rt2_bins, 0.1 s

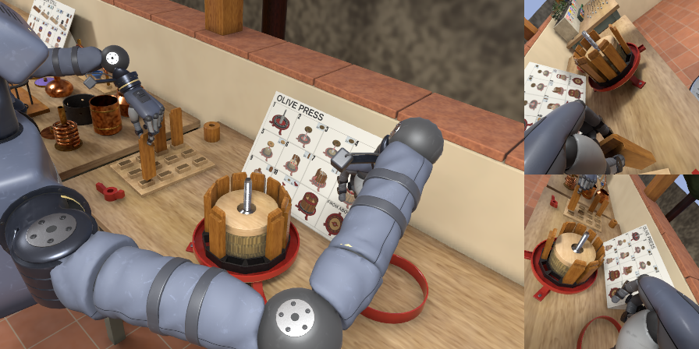R 540 -309 322, 0 0 -100, 34 94 0, 49, tips 15 3 125, 15 90 125, 6 44 75, -10 40 66, -22 39 60. L 415 325 195, 0 0 -100, -35 94 0, 6, tips 15 -31 124, 16 -59 125, 6 -44 65, -10 -40 58, -22 -41 52. Base. Camera 5 -737 833, 50 66 -56, 81 -58 4

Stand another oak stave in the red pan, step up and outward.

0 128 128 128 128 128 128 125 128 128 128 128 128 128 128 128 128 128 128 128 128 128 128 125 104 131 128 127 136 255 128 128 128 128 128 128 128 128 128 128 128 128 128 128 128 128 128 128
